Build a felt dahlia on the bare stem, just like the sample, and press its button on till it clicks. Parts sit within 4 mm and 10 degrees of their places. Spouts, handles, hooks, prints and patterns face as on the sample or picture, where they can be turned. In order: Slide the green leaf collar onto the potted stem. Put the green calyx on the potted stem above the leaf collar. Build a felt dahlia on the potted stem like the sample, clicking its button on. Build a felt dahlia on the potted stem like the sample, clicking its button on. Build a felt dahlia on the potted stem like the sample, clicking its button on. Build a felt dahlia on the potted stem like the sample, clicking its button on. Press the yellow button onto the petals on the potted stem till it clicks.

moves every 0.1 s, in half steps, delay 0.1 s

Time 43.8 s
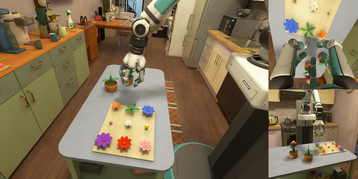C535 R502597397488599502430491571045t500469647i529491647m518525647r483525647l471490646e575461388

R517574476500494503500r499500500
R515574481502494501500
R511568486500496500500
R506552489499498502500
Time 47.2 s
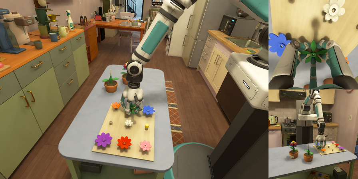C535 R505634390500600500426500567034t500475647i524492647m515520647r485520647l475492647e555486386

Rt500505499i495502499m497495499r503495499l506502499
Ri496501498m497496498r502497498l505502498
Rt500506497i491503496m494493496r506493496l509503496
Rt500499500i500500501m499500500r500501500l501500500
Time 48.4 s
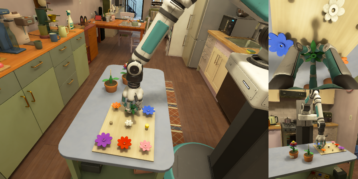C535 R505632390500600500426500567014t500484644i514495644m508512644r491511644l486495644e556485386

R490460512i499500500m499500500
R483446524500502500500t500501500i498500499l501500500
R475438537t500500501i500499501m501501501r499501501l499499501
R466434547498504499500
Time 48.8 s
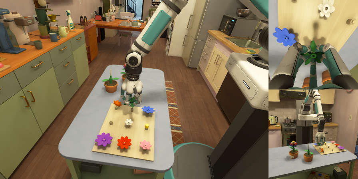C535 R501621395500600500427500568013t500484645i514496644m508512644r492511644l486496644e560479388

R459432557498506499500
R452432564500506500500i499500500l501500500
R450434570500504500500i501500500l500500501
R446440575500504500500t500499500m501501501r499501501l499500501
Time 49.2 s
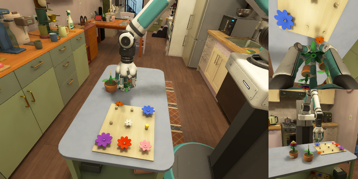C535 R494607406500600500429500570015t500484645i514495645m509512644r491512645l486495644e563476392

R444452578500506500500m501502501r499502501
R444466578501506498500i502499501m502502501l498499501
R445482576501504498500t500499501r499502501
R448494573500504500500t500498501i503499501m502502501r498502501l497499501
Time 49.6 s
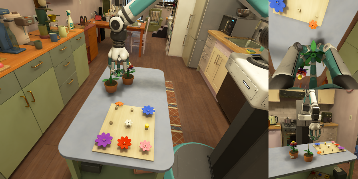C535 R482597423501600500432500573018t500483645i516495645m510513645r490514645l484495646e562479399

R450502567500506500500i502499501m501502501
R456504560502506501500
R464504550502504501500
R471502538
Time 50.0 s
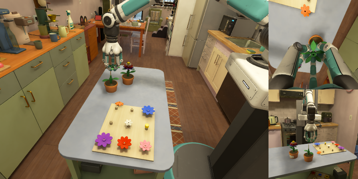C535 R472596438501600500435500576022t500481646i518494646m511515646r489515646l482494646e556493407

R478504526500502500500
R486504517
hold
hold
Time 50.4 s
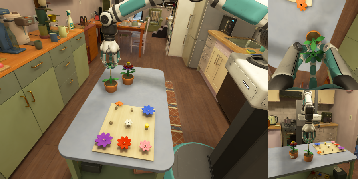C535 R470596442501600500436500576022t500481646i518494646m511515646r489515646l482494646e555497409

hold
hold
R494504501
R492506501
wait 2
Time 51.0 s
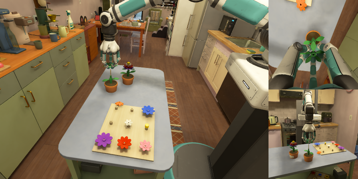C535 R469596441500600500436500576022t500481646i518494646m511515646r489515646l482494646e555498409

hold
R496504502
R497508500
R497512500
R497516500
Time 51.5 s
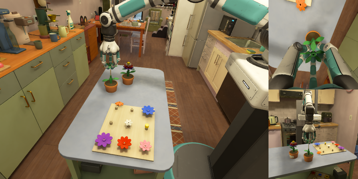C535 R469597441500600500436500576022t500481646i518494646m511515646r489515646l482494646e555498408

R497518500
R496518499
R496516499
R497514500
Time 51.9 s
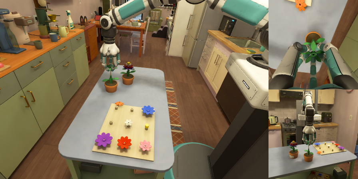C535 R469600440500600500436500576022t500481646i518494646m511515646r489515646l482494646e554499408

R496512505
R495510506
R496510507
R496510507
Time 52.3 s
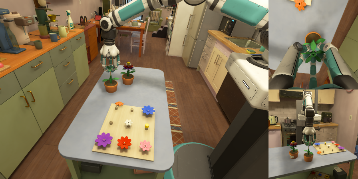C535 R470602441500600500436500576022t500481646i518494646m511515646r489515646l482494646e554500409

R496510505
R496510502
R494510501
R494510501
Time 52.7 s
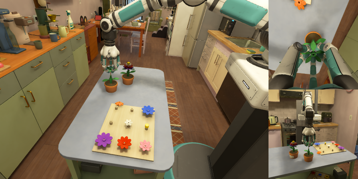C535 R470603441500600500436500576022t500481646i518494646m511515646r489515646l482494646e554501409

hold
hold
hold
R497508503t500496500i504499500m503503500r498504500l496499500
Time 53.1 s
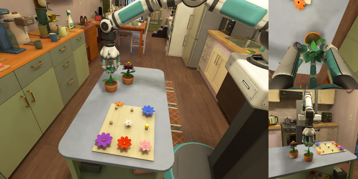C535 R469604441500600500436500576022t500481646i518494646m511515646r489515646l482494646e553501409

R497512503t500493500i507498500m505506500r496506500l493498500
R497516503t500490500i510497500m506509500r494509500l490497500
R496520502t500489500i511496500m507510500r493509500l489496500
R495524503t500489500i512496500m507510500r493510500l488496500
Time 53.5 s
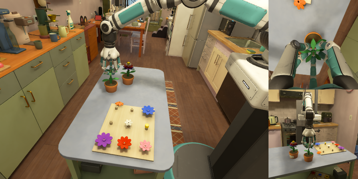C535 R470606441500600500436500576038t500473646i525492646m516522646r485522646l475492646e553502409

R495524503t500489500i512496500m507510500r493510500l488496500
R495524503t500488500i512496500m507510500r493510500l488496500
R496522502t500488500i512496500m507510500r493510500l488496500
R496518502r494508500
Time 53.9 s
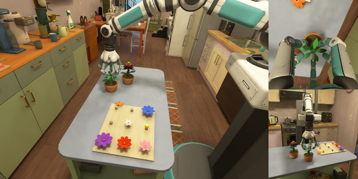C535 R470611441500600500436500576070t500456646i541487646m525535646r475534646l459487646e552505410

R496512502
hold
hold
hold
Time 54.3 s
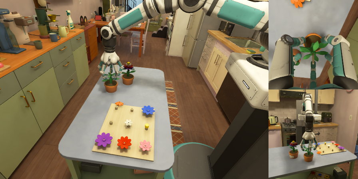C535 R470612441500600500436500576080t500452646i545485646m528538646r472539646l455485646e552506410

hold
hold
hold
hold
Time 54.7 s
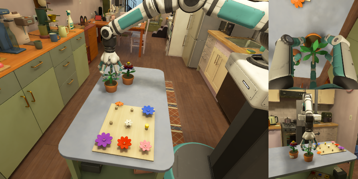C535 R470612441500600500436500576080t500452646i546485646m528539646r472539646l454485646e552506410

hold
hold
hold
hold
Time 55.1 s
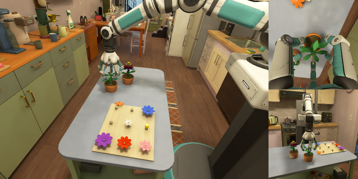C535 R470612441500600500436500576080t500452646i546485646m528539646r472539646l454485646e552506410

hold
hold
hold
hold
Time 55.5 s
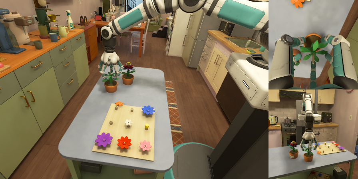C535 R470612441500600500436500576080t500452646i546485646m528539646r472539646l454485646e552506410

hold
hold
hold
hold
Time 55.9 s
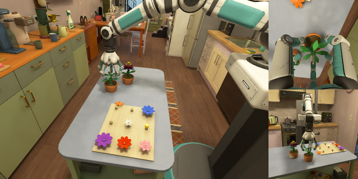C535 R470612441500600500436500576080t500452646i546485646m528539646r472539646l454485646e552506410

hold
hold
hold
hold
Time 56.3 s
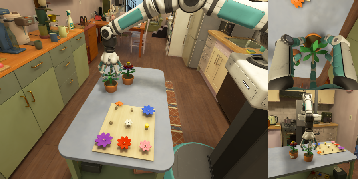C535 R470612441500600500436500576080t500452646i546485646m528539646r472539646l454485646e552506410

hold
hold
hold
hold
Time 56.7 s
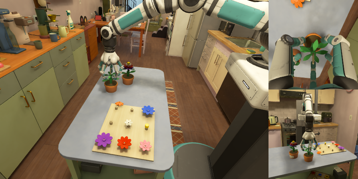C535 R470612441500600500436500576080t500452646i546485646m528539646r472539646l454485646e552506410

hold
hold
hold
R496504502500498500500
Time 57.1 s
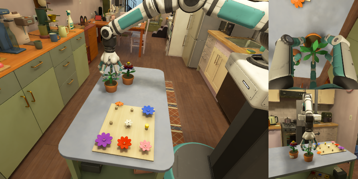C535 R470612441500600500436500576080t500452646i546485646m528539646r472539646l454485646e552506410

R496504502500496500500t500504500i497501500m498497500r502497500l504501500
R495504503500494500500t500507500i493502500m496494500r504494500l507502500
R495504503500492500500t500510500i490503500m494492500r506492500l510503500
R497504503500490500500t500511500i489504500m494491500r507491500l511504500
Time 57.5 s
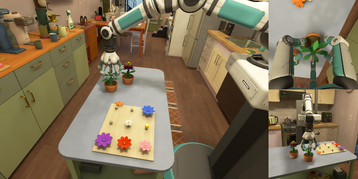C535 R469612442500600500432500573068t500459646i540487646m524534646r475535646l460487646e552506410

R497504503500490500500t500511500i489504500m494491500r506491500l511504500
R496504502500490500500t500501500i499501500m499499500r501499500l501501500
R496504502500492500500t500505498i493502498m496494498r504494498l507502498
R496504502500494500500t500502500i498500500m499499500r501499500l502500500
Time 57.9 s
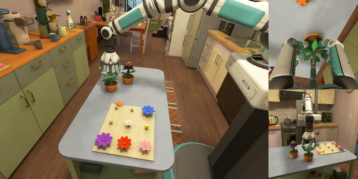C535 R470612442500600500427500568053t500466646i532490646m520528646r480528646l468490646e552506410

R495504503500496500500t500504501i496501501m498497501r502497501l504501501
Rr501498501
R496504502t500501499i497501499m498498499r502498499l503501499
Rt500500499i499500500m499499500r501498500l501500500
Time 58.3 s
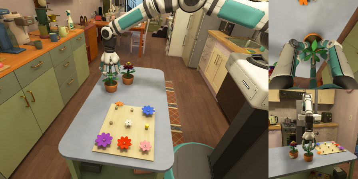C535 R470612442500600500426500567045t500470647i529491647m518525647r482525646l472491647e552506410

hold
Rt500500501
hold
hold
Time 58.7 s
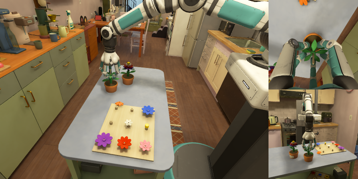C535 R470612442500600500426500567045t500470646i529490647m518525647r482524647l472490647e552506410

R496492502t500498500i502500500m501501500r499502500l498500500
R496478502t500494500i505499500m503504500r497504500l495499500
R497462495t500491500i508498500m505507500r495507500l492498500
R500452487t500490500i510497500m507509500r494509500l490497500
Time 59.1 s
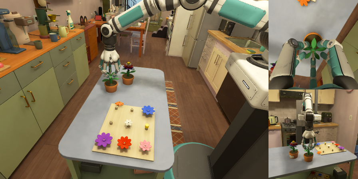C535 R470607441500600501426500567053t500465647i532490647m520528647r480528647l468490647e553502409

R500444474499498502500t500489500i511496500m507510500r493510500l489496500
R502444463497498503500t500490500i511496500m506509500r494509500l489496500
R504454451497500503500
R505468440498500506500i504499500
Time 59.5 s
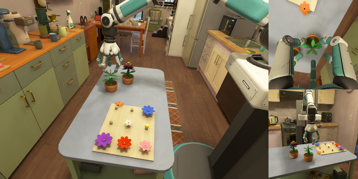C535 R471594433497600499425498567078t500453647i544485647m527538647r473538647l456485647e557490404

R506484430498500506500m501501500
R508496421496500507500
R509504414496500507500
R510504410498500509500
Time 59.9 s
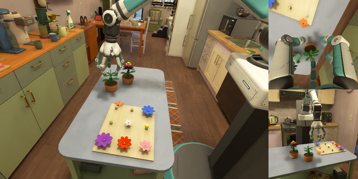C535 R472592418492600498426495567080t500452647i546485647m528539647r472539647l454485647e560482399

R509502404498500509500
R512502401496500507500
R510504400496500507500
R510504400496500507500
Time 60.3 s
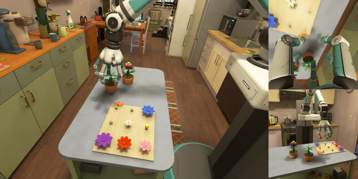C535 R475592396486599497426491567080t500452647i546485647m528539647r472539647l454485647e563474389

R511504398496500507500
R513504399496500507500
R512510404496500507500
R511518408496500507500
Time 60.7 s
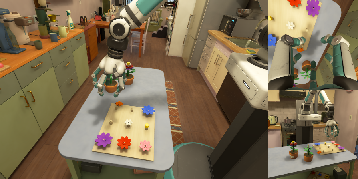C535 R478592370479598495427488567080t500452647i546485647m528539647r472539647l454485647e567469377

R509536414496500507500
R509554420496500507500
R507568428496500507500
R506574435498500506500
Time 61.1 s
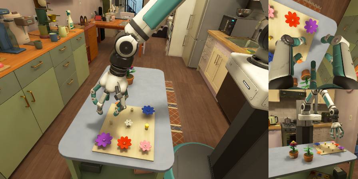C535 R480603352473596494428485568080t500452647i546485647m528539647r472539647l454485647e565472368

R505572447498500506500
R504564457
R503550471497498503500
R500534484
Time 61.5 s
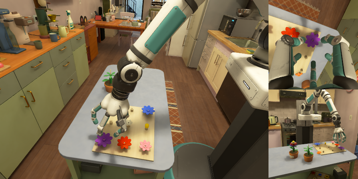C535 R481616342470595493428483567080t500452647i546485647m528539647r472539647l454485647e560480362

R499520494
hold
hold
hold
hold
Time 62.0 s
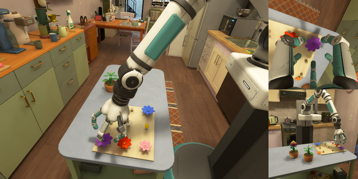C535 R481618341470595492428483567080t500452647i546485647m528539647r472539647l454485647e560481362

hold
R499502504
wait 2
R499502502
hold
R497504503
R493510502502500494500
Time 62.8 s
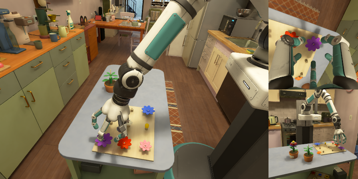C535 R481618341470595492428483567080t500452647i546485647m528539647r472539647l454485647e560481362

R492516501505500488500
R486526499505502481500
R480534499506500477500
R478540498506500474500
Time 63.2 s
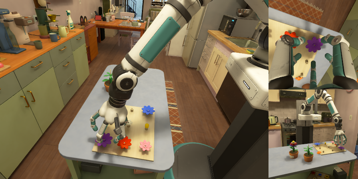C535 R480622341481598496427489567080t500452647i546485647m528539647r472539647l454485647e555489360

R480542499506500474500
R486542499505500478500
R490538500504500485500
R493528499
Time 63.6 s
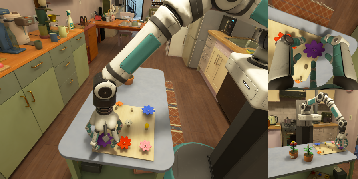C535 R477629340497600499425498567080t500452647i546485647m528539647r472539647l454485647e551501359

R494520501
R497512503500500500500
hold
hold
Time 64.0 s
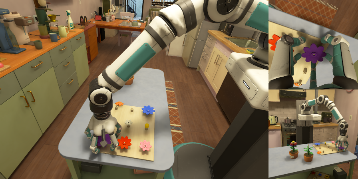C535 R477633340500600501425500567080t500452647i546485647m528539647r472539647l454485647e549506359

R497502500
hold
hold
R497504500
R496504499
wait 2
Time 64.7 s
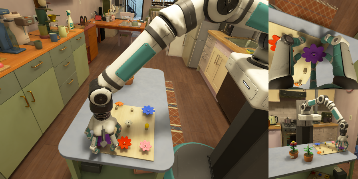C535 R476633340500600501425499567080t500452647i546485647m528539647r472539647l454485647e549506359

hold
Rt500504500i496501500m498497500r502497500l504502500
Rt500508500i493502500m496494500r504494500l507503500
Rt500510500i490503500m494492500r506492500l510503500
Rt500511500i489504500m493491500r507491500l511503500
Rt500502499i497501499m498497499r502498499l503501499
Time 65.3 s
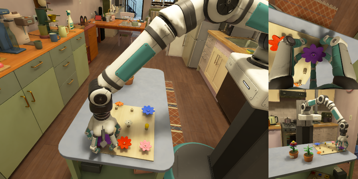C535 R476633340500600501425499567065t500460647i538488647m524533647r476533647l461487647e549506359

Rt500506499i492503498m495493498r504493498l508503498
Rt500503500i497501500m499498500r501498500l503501500
Ri497501501m498497501r502497501l504501501
Rt500500501i500500501m500500501r500501500l500500501
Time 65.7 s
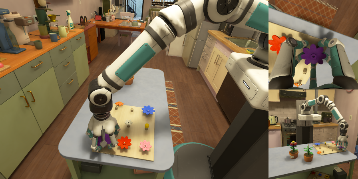C535 R476633340500600501425499567052t500466646i532490646m520527646r480528646l468490646e549506359

Rt500504498i494502498m496495498r503495498l506502498
Rt500501500i499500500m500499500r501499500l501500500
hold
hold
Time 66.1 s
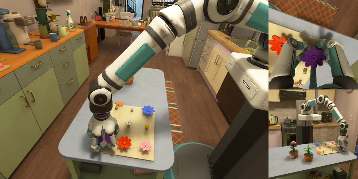C535 R476633340500600501425499567047t500469646i529491646m518525646r481526645l471491646e549506359

Rl499500500
hold
hold
hold
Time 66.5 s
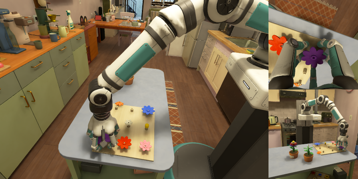C535 R476633340500600501425499567049t500467647i530490647m519526647r481527646l469490647e549506359

hold
R499496502
R499486502
R496474502
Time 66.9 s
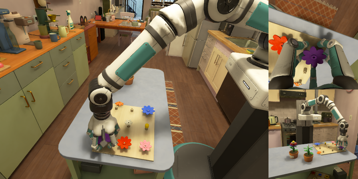C535 R477632340500600501425499567049t500467647i530490647m519526647r481527646l469490647e549506359

R497462503
R498452509
R494444516
R494438529498502499500
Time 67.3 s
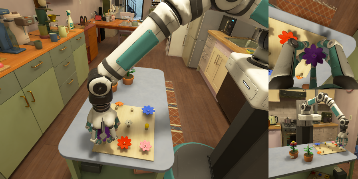C535 R476621341500600501425499567049t500467647i530490647m519526647r481527646l469490647e552497360

R494434542498504499500
R494434555500506500500
R491434565501506498500
R492438573501506498500
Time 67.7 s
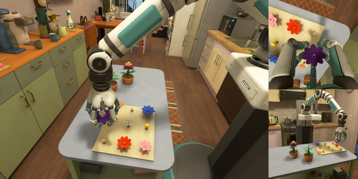C535 R476608350499600500428500569049t500467647i530490647m519526647r481527646l469490647e555489365

R491444583500508500500
R492452592500508500500
R488460596501508498500
R487476601501508498500
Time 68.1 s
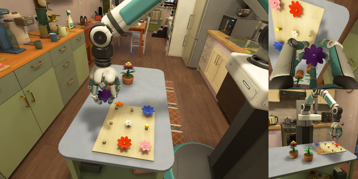C535 R475595369499600500432500573049t500467647i530490647m519526647r481527646l469490647e558481374

R487488604500508500500
R489496608500506500500
R489500608500506500500
R489504608500508500500
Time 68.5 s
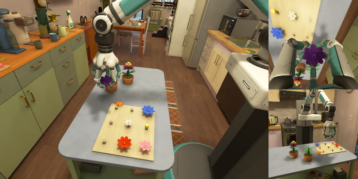C535 R473592392500600500436500577049t500467647i530490647m519526647r481527646l469490647e558480384

R488504606500508500500
R489504602501508498500
R490502598501508498500
R491504593500508500500
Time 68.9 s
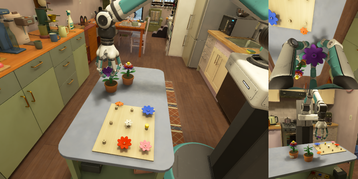C535 R471592414500600500440500580049t500467647i530490647m519526647r481527646l469490647e557484394

R490504588502508501500
R491506578500506500500
R490506569500506500500
R491514558
